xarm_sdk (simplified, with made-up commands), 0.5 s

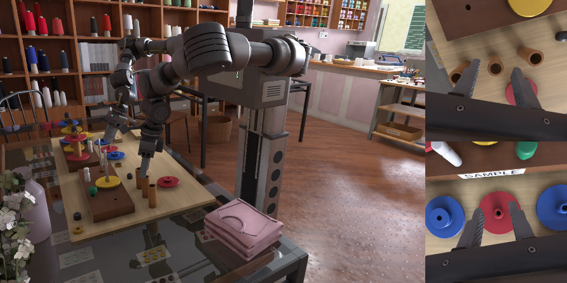R 476 -385 67, 46 3 -89, 6 -100 0, 37. L 507 73 114, 17 -11 -98, -55 -84 0, 47. Base. Camera 855 878 548, -57 -74 -36, -80 60 4
right.set_servo_cartesian([475.9, -384.5, 67.4, -179.9, -27.6, 3.2])
right.set_gripper_position(287)
left.set_servo_cartesian([507.1, 73.3, 113.6, 179.9, -11.8, -33.2])
left.set_gripper_position(362)
base.move(0.0, 0.0, 0.0)

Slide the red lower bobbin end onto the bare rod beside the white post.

right.set_servo_cartesian([475.2, -383.5, 55.6, -180.1, -27.9, 3.3])
left.set_servo_cartesian([507.3, 73.8, 113.4, 179.9, -11.8, -33.2])
